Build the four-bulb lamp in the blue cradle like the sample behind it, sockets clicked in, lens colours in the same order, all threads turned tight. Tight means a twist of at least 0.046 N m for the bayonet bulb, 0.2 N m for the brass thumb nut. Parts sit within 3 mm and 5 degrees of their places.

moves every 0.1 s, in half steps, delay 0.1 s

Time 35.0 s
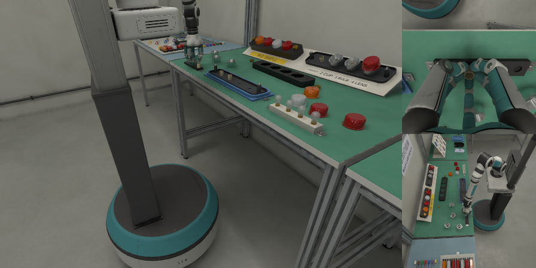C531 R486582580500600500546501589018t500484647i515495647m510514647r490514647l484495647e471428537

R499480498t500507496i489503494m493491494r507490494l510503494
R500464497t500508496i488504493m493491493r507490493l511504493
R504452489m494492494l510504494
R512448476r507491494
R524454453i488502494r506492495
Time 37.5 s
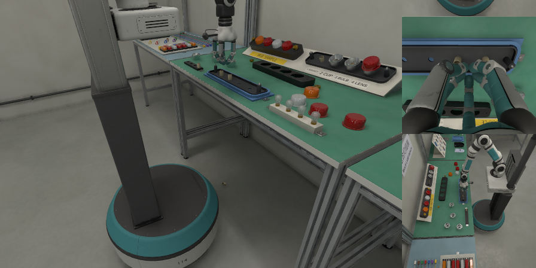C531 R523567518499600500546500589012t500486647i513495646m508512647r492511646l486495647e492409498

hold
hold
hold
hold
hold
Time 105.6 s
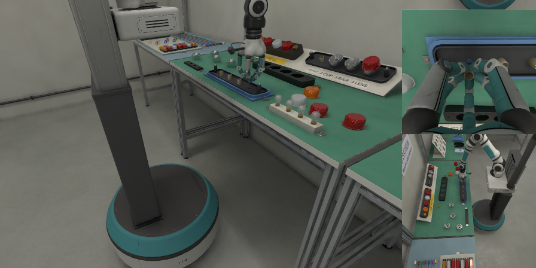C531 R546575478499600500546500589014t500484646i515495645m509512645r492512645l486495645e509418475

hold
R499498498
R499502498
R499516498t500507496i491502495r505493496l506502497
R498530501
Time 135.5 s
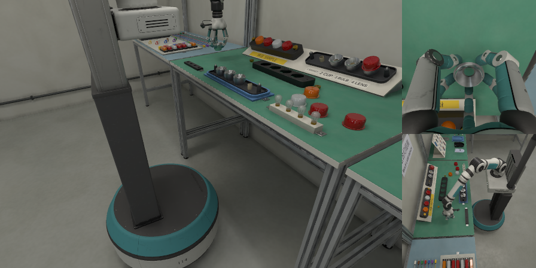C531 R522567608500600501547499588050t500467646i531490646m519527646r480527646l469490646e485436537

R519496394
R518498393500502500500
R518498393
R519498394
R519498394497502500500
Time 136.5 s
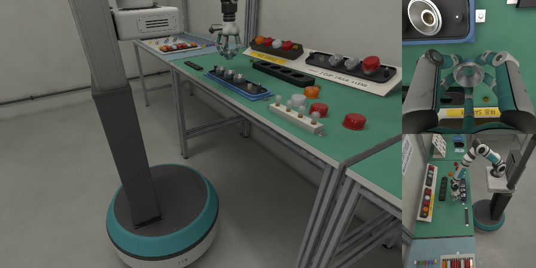C531 R532567552500600500549500587050t500467646i531490646m519527646r480527646l469490646e492418514

R519498394
R516498394499502498500
R518498395
R519498394
R519498394498502501500
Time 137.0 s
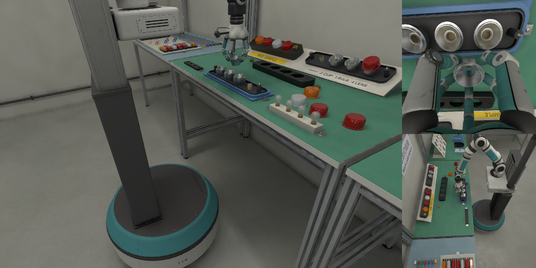C531 R537567523500600501550499586050t500467646i531490646m519527647r480527646l469490646e497413499

R519498394
R518498393
R516498394499502498500
R517500398
R514504411
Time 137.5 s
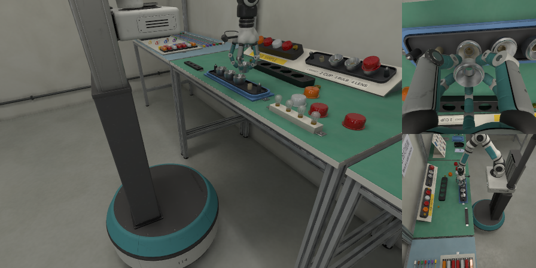C531 R543566491500600501552499586050t500467646i531490646m519527647r480527646l469490646e502411480

R513508429
R509516455
R503522480
R501514494
R499504498
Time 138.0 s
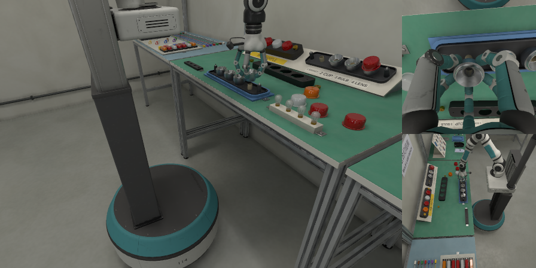C531 R546570478500600500552500586050t500467646i531490646m519527647r480527646l469490646e505414475

hold
hold
hold
hold
R497522500
R497542500
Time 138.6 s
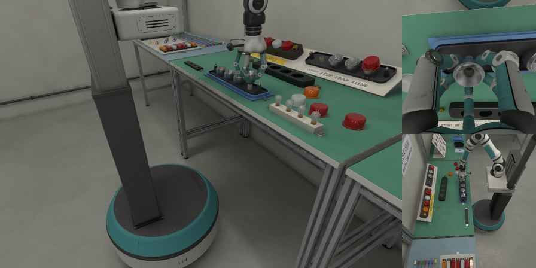C531 R546572478500600500552500586050t500467646i531490646m519527647r480527646l469490646e507416475

R497540500i490503496l511503496
R497524500
R499510498
R499502498
hold
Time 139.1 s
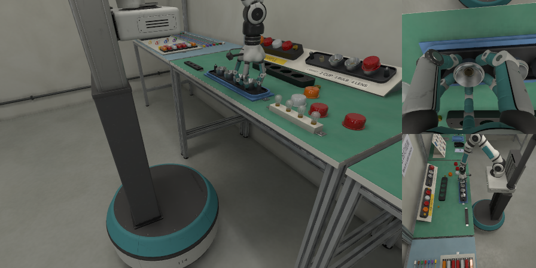C531 R546579478500600500552500586050t500467646i531490646m519527646r480527646l469490646e512421475

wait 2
Rt500507498i492502498m493492497r506492497l509502497
R499498498t500502499i497501499m498497499r502497499l503501499
Rt500499500i501500500m500501500r500501500l499500500
hold
Rt500499500i501500500m500501500r500501500
R499496498t500499500m501501500r500501500l499500500
R499486498t500497500i503499500m502502500r498502500l497499500
R499474498t500494500i506498500m504505500r496505500l494498500
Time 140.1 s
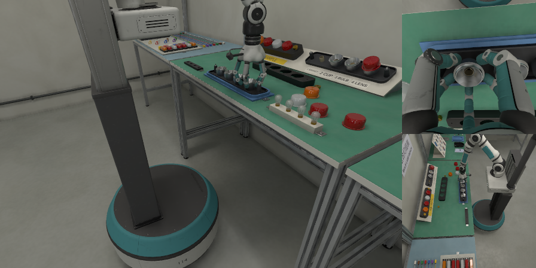C531 R546579478500600500552500586055t500464647i533490647m521529647r479529647l467489647e511420475

R497468500t500495500
R497468500
R497480500i502499500
hold
hold
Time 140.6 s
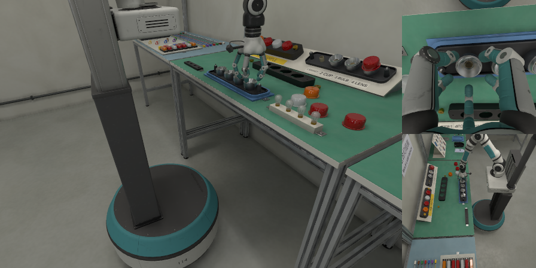C531 R545572478500600500552500586067t500459647i539488647m524533647r475533647l461488647e507415475

hold
hold
R505482486500502500500t500503500i497501500m497496500r503497500l503501500
R512466470t500507500i493502500m496495500r505494500l507502500
R522466443500504500500t500510500i490503500l510503500
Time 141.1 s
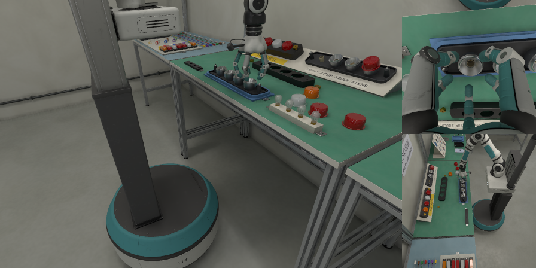C531 R547569475500600500553500585060t500462647i537488647m523531647r478531647l464488647e505413473

R530478418500506500500t500505500i495502500m496495500r503495500l505501500
R538490402500506500500t500504500i495502500m496495500r503496500l504501500
R540496398500506500500t500509497i487504495m491488495r509488495l513504495
R539498397500506500500t500501500i499500500m499498500r501499500l501501500
R539498397500506500500t500499501i501499501r499501501l499500501
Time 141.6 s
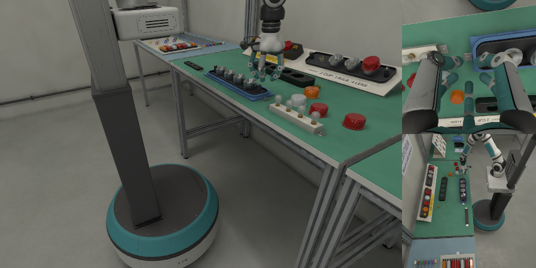C531 R557566449500600501557499582036t500473645i524492644m515521645r485521645l476492644e506416459

R539498397497506500500m503504502r497504502
R539500397497506500500
R540500398499506498500i501500500
R540498398499508498500
R538498399499508498500
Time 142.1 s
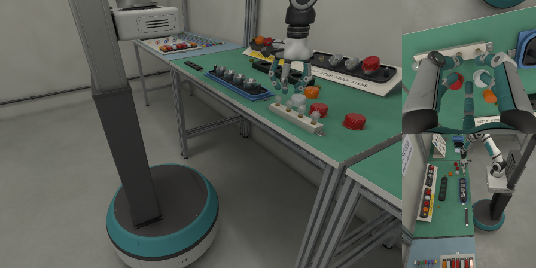C531 R569566420500600500562500578045t500469647i529490647m518525647r482525647l471491647e510424445

R538498399500506500500
R536502409498504501500
R530510424497504500500
R516518452
R506520478499502498500
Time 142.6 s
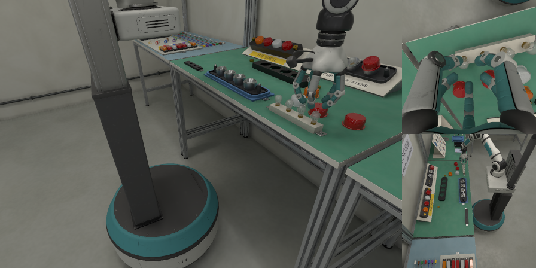C531 R578569398499600500566500575045t500469647i529491647m518525647r482525647l471491647e513435434

R501512494
hold
hold
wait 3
R497496502
R496496505
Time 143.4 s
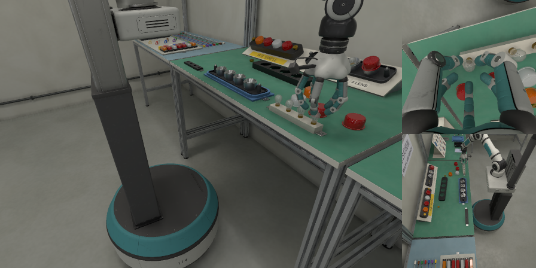C531 R578570397500600500566500575045t500469647i529491647m518525647r482525647l471491647e514437433

hold
hold
R497498500
R497500500t500503500i498501500m499498500r501498500l502501500
R497512500t500506500i495502500m496495500r503496500l505502500
R496522498t500509500i492503500m495493500r505493500l508503500
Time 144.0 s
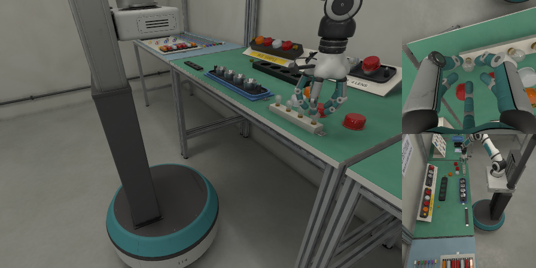C531 R578572397500600500566500575041t500472647i527491647m517523647r483523647l473492647e514437433

R496524498t500510500i490503500m493491500r506491500l510503500
R497520500t500506500i489503500m493491500r507490500l511503500
R497510502t500506500i495502500m496495500r503495500l506502500
Rt500503499i497501499m498498499r502497499l503501499
Rt500504497i495502496m496495496r503496496l506502496
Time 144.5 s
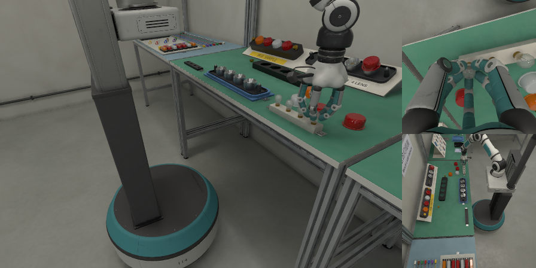C531 R578576397500600500566500575021t500482647i518494648m511515648r489515648l482494648e516440432

R497496500t500506496i491503494m494491494r506492494l510503494
R497480500r506493495
R498460501i492502496m495493495r505494496
R497446502
R495440504500498500500l508502496
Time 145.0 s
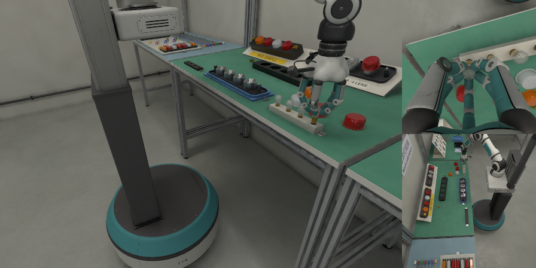C531 R578569397500600500566500575019t500482646i517494646m510514646r489514646l483495647e513436433

R492448516500496500500m494493496
R484462535500496500500
R473478564500494500500
R462488588500492500500
R459494600500492500500
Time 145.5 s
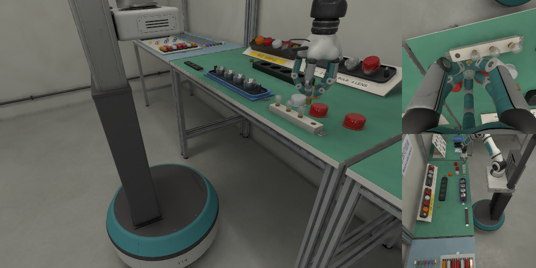C531 R573561408500600500563500578019t500482646i517494646m510514647r489514646l483495647e509427438

R458498603500492500500
R456498603501492502500
R456498603503490500500
R458498603502490499500
R457498604500492500500
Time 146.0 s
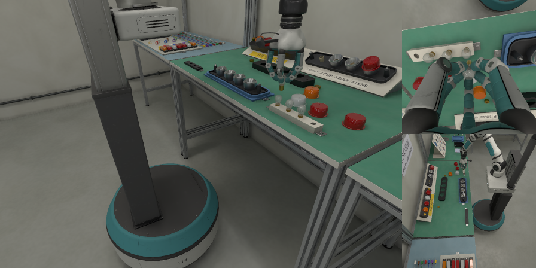C531 R561561439500600500555500583019t500482646i517494646m510514647r489514646l483495647e504415455

R456498603501492502500l509503495
R457498601501492502500
R457498601502492499500
R458502599502492499500
R462510585501492502500
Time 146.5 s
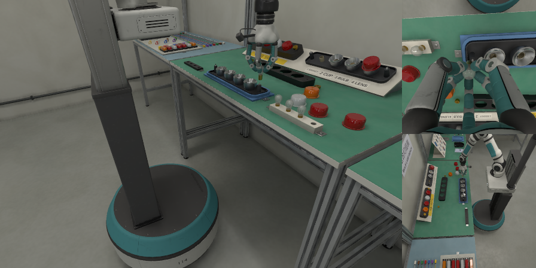C531 R551561465500600499549500587019t500482646i517494646m510514647r489514646l483495647e500410467

R471518568501494502500
R482526539
R492528516
R497518502
R499504498502498499500
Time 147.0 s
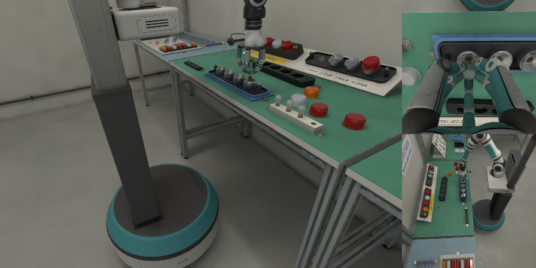C531 R545567478500600500546501589019t500482646i517494646m510514647r489514646l483495646e503412475

Rr506495497l509502496
hold
hold
hold
R500500497
R499500496
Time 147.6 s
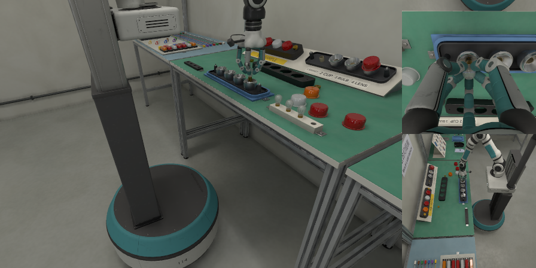C531 R545567478500600500546500589019t500482646i517494646m510514647r490514646l483495647e503412475

hold
hold
hold
R500518500
R503536500
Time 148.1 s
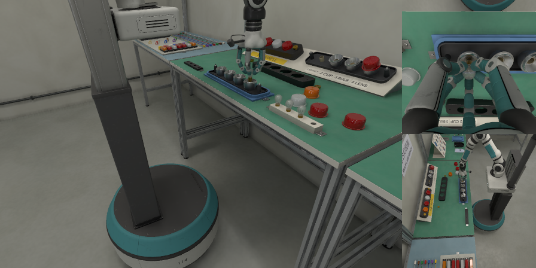C531 R546568478500600500546500589019t500482646i517494646m510514647r490514646l483495647e503412475

R503534500
R499522498500508500500
R499510498500544500500
R500502497499584498500
R499502498499602498500
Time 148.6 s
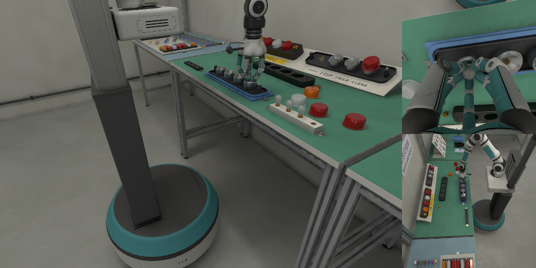C531 R546574478500600500572500569019t500483646i518494646m511514647r490514646l483495647e508417475

R500502500502604499500
R500502500502604499500
R499502498500606500500t500506497i493503497m493494495r504495496
R500502500500606500500
R500502500500604500500
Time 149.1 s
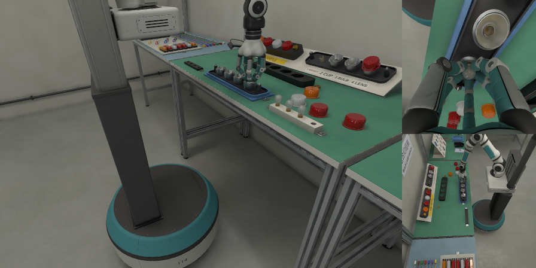C531 R546574478500600500599500487019t500482646i518494646m511514646r490514646l483495647e509417475

R502500499500604500500
R502500499502606499500
R502500499500582497500
R502500499499540498500i495505497m489497496r501492497l511497495
R500500497500512500500t500507497i496506498m488499496r500491497l511495495
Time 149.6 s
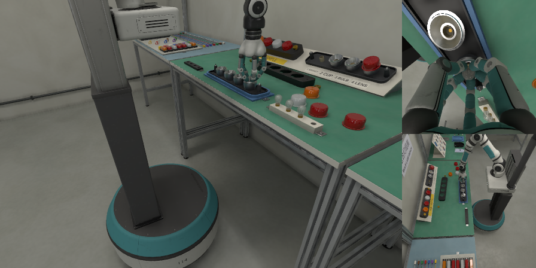C531 R546574478500600499556500417019t500482646i515492646m513511646r493516646l482499646e509417475

Ri497507498r499490497l512494495
R499500498
Rt500504499i498503499m498497499r499496499l506499498
R499498498t500500499i500499500m503498500r500501500l499502500
Rt500499500m503499500
Ri501500500m503499500r499501500l499502500
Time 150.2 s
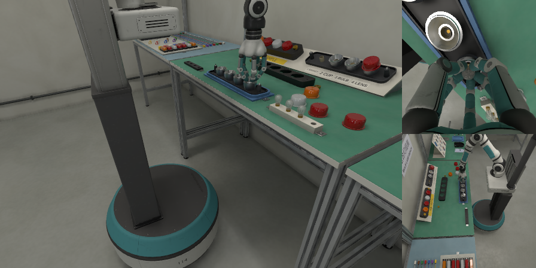C531 R546574478500600500555500416020t500481647i516492646m509514646r493516646l482496647e509417475

R499490498t500499500m503499500l498501500
R499472498t500498500i502500500m504500500r498501500
R503460490500498500500t500495500i505499500m505503500r496504500l495499500
R506456475500494500500t500492500i509498500m505508500r493506500l492496500
R516464449500488500500t500491500i510498500m504510500r492507501l492495500
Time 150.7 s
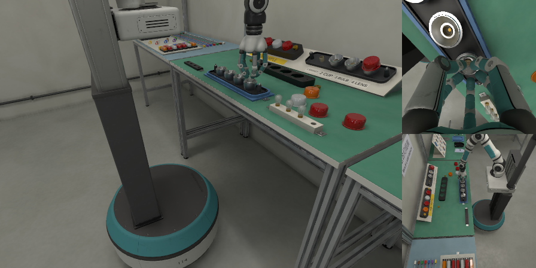C531 R546569477500600500555500417025t500478647i518492646m514514646r491518646l479497647e505414474

R528478422500482500500l494495500
R536490406500478500500l497497500
R538496399500476500500r498501500
R536498396500474500500i501501500
R536498396500474500500
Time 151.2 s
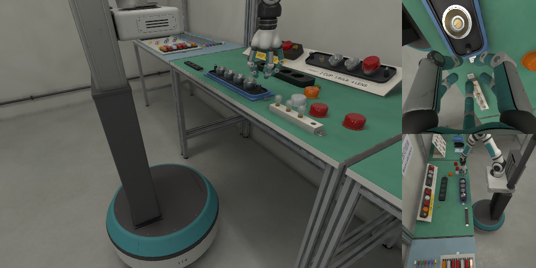C531 R554564456500600500569500427044t500469647i528490646m518524646r483525647l471491647e504413463

R536500399497476500500
R538500399497476500500
R537498398499476498500
R536498399499476498500
R533504406500476500500
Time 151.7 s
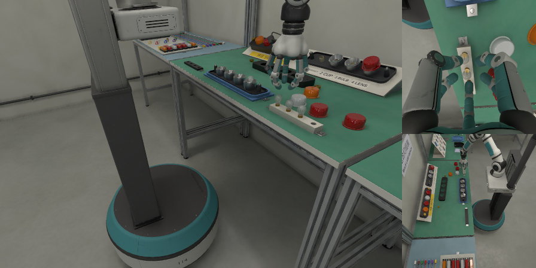C531 R566564425500600500585500448045t500469647i528491646m518524646r482525647l471491647e508422446

R530514418500480500500
R520522441499486498500
R510526470497492500500
R503520490
R499508498499500498500
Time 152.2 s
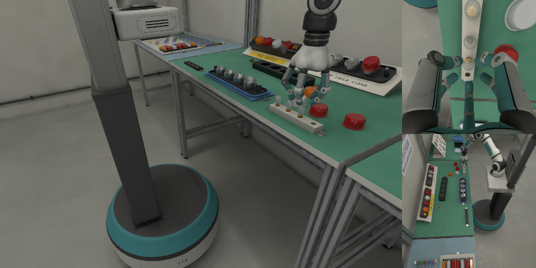C531 R572569408499600500592501460045t500469647i528491646m518524646r482525647l471491647e512430438

hold
hold
hold
hold
hold
R495496504
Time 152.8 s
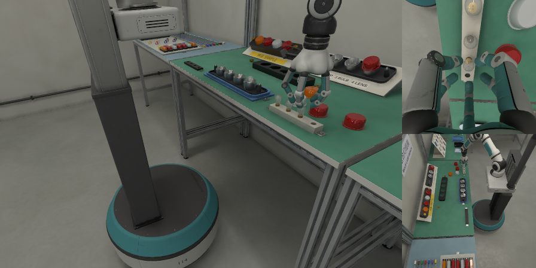C531 R572570408500600500592500460045t500469647i528491646m518524646r482525647l471491647e512431438

hold
hold
hold
R498514501t500503500i497501500m498498500r502497500l504501500
R498528501t500507500i494502500m496496500r504494500l507502500
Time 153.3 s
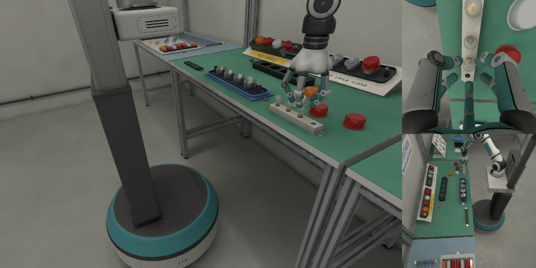C531 R572571409500600500592500460044t500470647i528491646m518524646r483524647l471491647e513431438

R498528501t500510500i491503500m494493500r506492500l510503500
R497518500t500511500i490503500m494491500r506491500l511503500
R496510501i490503500m494491500r503495500l506501500
Rt500505500i495502500m497496500r503495500l506502499
Rt500500499i496501500r500499499l502500499
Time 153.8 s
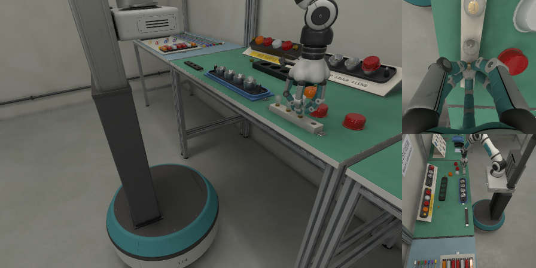C531 R572576409500600500592500460022t500482647i517494647m511515647r488516648l482494647e515434437

R498496501t500504498i496501497m497496497r504495497l506502497
R498480501t500507496i492503495m495493495r506491494l510503495
R498460501
R495446504500494500500
R493440511500486500500r505492496
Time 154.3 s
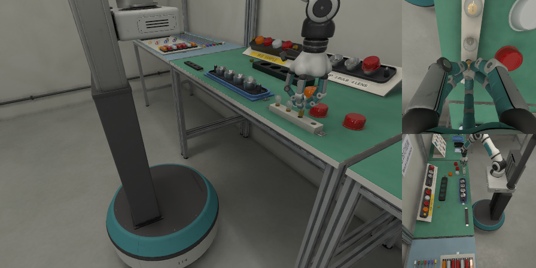C531 R572569409500600500592500462020t500482646i516495646m510514646r489515647l483495647e512430439

R485444529500476500500
R476452551500468500500
R470468569500464500500
R467482579500462500500
R467492581500462500500
